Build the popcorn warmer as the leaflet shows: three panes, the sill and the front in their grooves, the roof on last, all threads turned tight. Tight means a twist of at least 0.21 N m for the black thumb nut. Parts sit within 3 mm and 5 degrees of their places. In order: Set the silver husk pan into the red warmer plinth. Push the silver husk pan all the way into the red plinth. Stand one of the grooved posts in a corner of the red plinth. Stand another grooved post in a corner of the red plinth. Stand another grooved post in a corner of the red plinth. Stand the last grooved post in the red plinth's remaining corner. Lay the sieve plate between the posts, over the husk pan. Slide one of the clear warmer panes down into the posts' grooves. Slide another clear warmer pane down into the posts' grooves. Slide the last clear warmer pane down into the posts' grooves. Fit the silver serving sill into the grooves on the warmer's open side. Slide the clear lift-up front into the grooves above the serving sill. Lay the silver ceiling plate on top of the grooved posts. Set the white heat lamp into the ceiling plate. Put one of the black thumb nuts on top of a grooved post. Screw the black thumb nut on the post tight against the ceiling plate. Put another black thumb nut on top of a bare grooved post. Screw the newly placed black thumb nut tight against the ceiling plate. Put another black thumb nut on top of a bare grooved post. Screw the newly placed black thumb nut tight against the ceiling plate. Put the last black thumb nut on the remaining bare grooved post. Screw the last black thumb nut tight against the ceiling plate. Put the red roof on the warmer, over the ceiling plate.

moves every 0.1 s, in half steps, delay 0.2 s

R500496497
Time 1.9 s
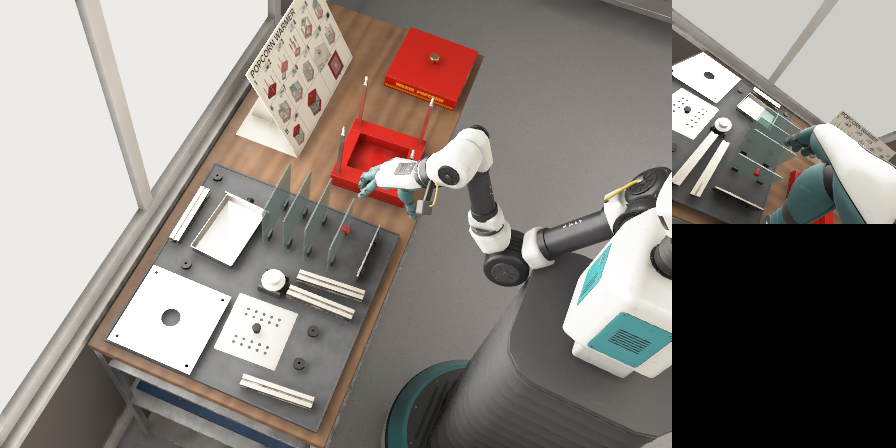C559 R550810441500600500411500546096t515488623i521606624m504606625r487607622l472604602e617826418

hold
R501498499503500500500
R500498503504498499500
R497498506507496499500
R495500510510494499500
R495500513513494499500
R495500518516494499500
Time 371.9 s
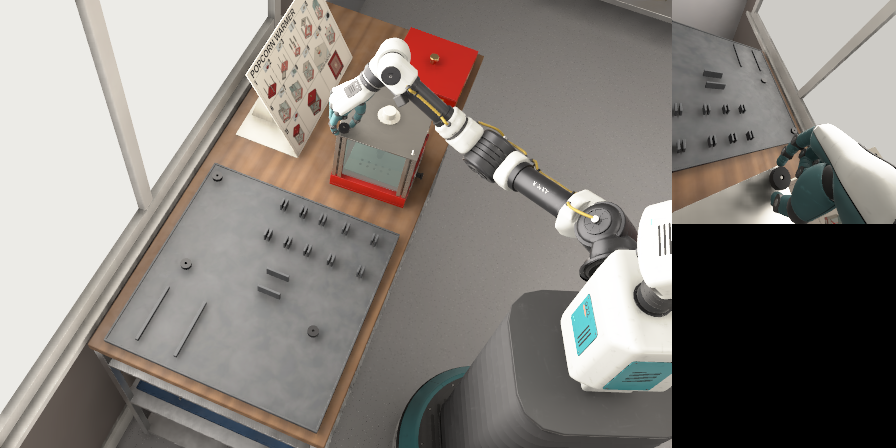C559 R532838514499600500406499466015t504527624i527568625m506545569r490541562l478541556e614818479

Rt504510499i496490498
Rt508510499i493489498
Rt509507500i495493499
Rt509506499i495494498
Rt510506499i495494497
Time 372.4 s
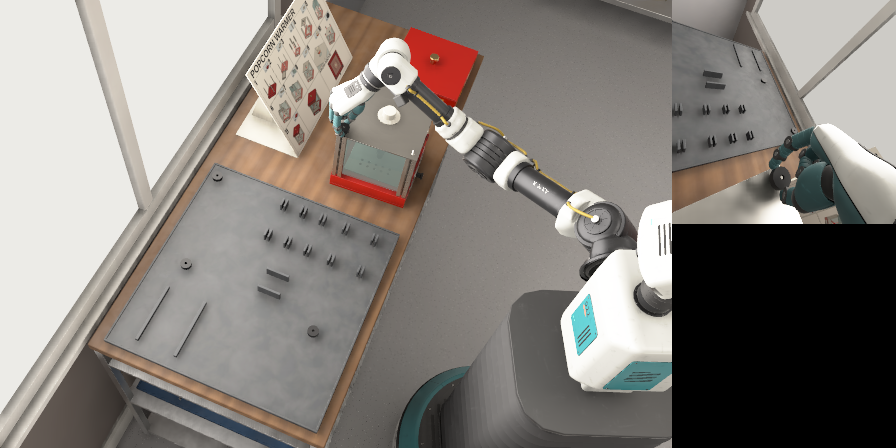C559 R532838514499600500406499466003t501534624i529559625m506545569r490541562l478541556e614818479

Rt511506498i494494497
Rt512506498i493494497
Rt512507497i492494497
Rt513508497i493493497
Ri494492497
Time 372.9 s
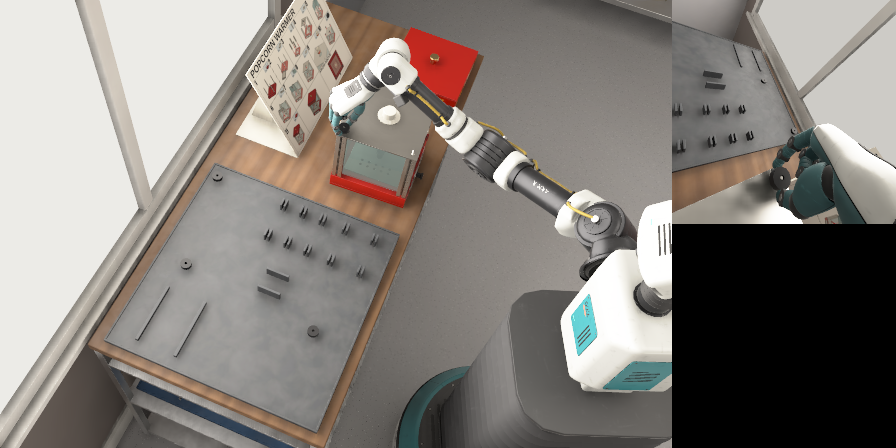C559 R532838514499600500406499466010t507530624i522564625m506545569r490541562l478541556e614818479

R503496497t510511497
Rt505500500i497501500
Rt503497500i498503500
Rt501496500i499504500
Rt497498500i504503500
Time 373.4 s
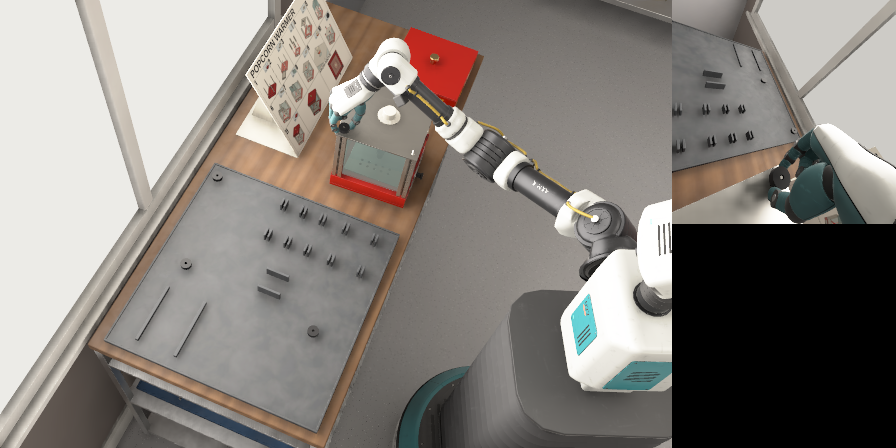C559 R532838514499600500406499466015t516527624i515568625m506545569r490541562l478541556e614818479

Rt489501500i510500500
Rt484505500i515495500
Rt485508500i514492500
Rt493509499i508492499
Rt502510499i500491498
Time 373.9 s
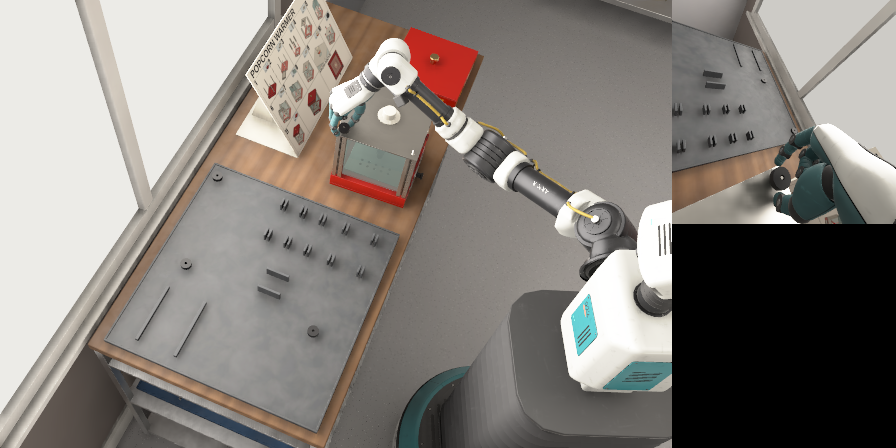C559 R532838514499600500406499466012t501528624i529566625m506545569r490541562l478541556e614818479

Rt507511499i494490498
Rt509507500
Rt509506500i495494499
Rt509505499i495495498
Rt510505498i495495497
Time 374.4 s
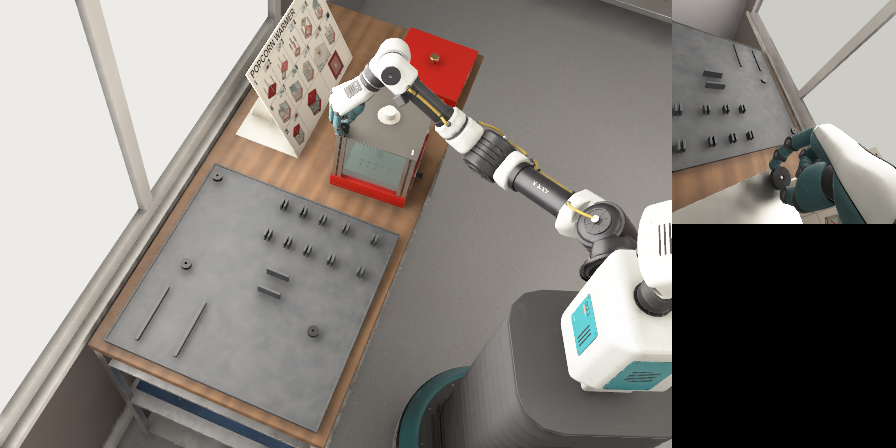C559 R532838514499600500406499466003t502535624i529559625m506545569r490541562l478541556e614818479

Rt511506498i494495497
Rt511507498i493495498
Rt512508498i493494498
Rt511509497i493493498
Rt510510497
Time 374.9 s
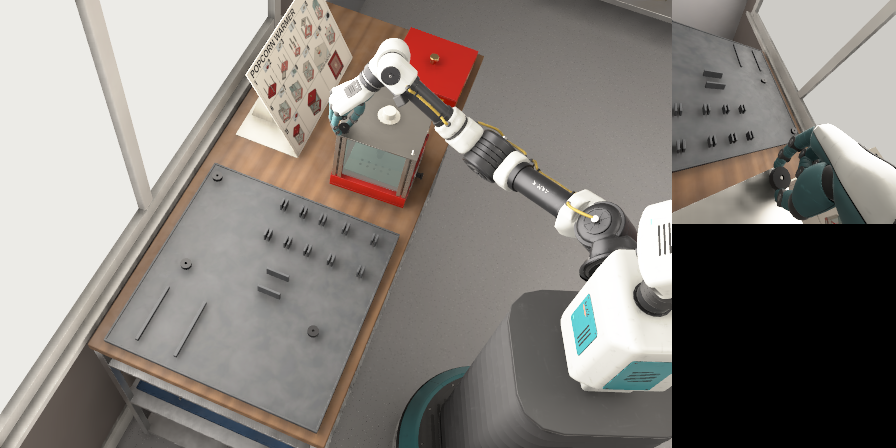C559 R532838514499600500406499466010t509530624i521564625m506545569r490541562l478541556e614818479

Rt505500500i496501500
Rt503498500i498503500
Rt502496500i499505500
Rt499497499i501504499
Rt492498500i507502500
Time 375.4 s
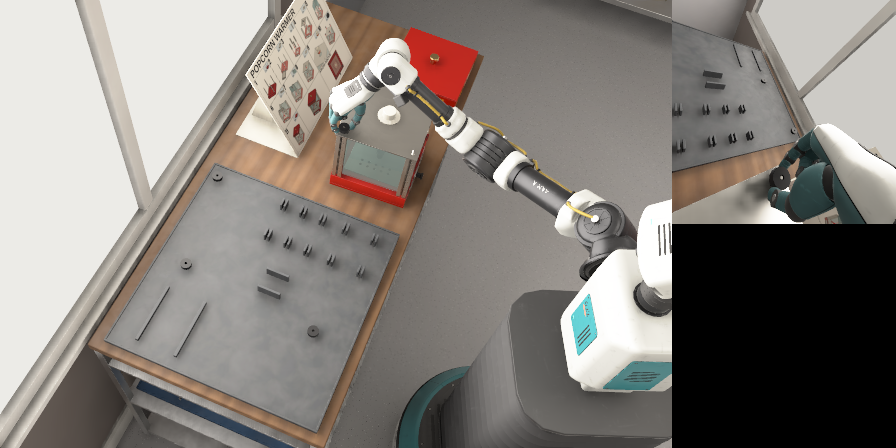C559 R532838514499600500406499466015t516527624i515568625m507545569r490541562l478541556e614818479

Rt486503500i514497500
Rt484507500i516493500
Rt489509500i510492500
Rt498509499i502491499
Rt506510499i496490498
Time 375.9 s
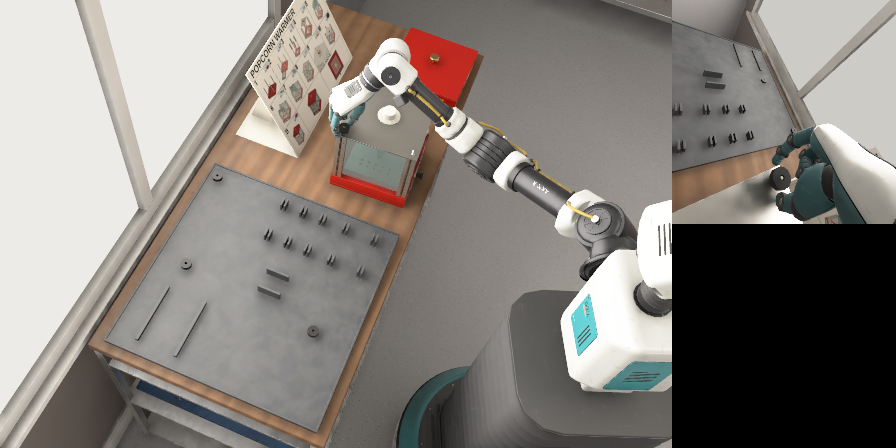C559 R532838514499600500406499466009t499530624i532564625m506545569r490541562l478541556e614818479

Rt509510498i494490497
Rt508506500i495494499
Rt508505499i495495498
Rt510505499i495495498
Rt510505498i494495497
